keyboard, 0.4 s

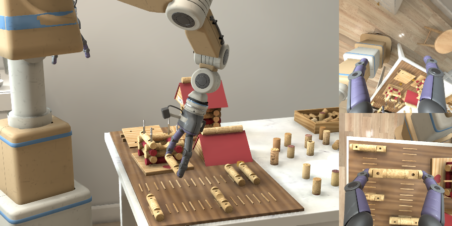R 7 562 1409, -36 93 -9, -25 0 97, 113, tips 0 -65 147, 0 65 147. L -357 388 2001, 0 100 0, 68 0 73, 126, tips 0 75 146, 0 -74 147. Base. Camera 658, 0 29 96, 100 1 0

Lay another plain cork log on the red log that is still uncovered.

R> d5 r38 w86 q1 x14
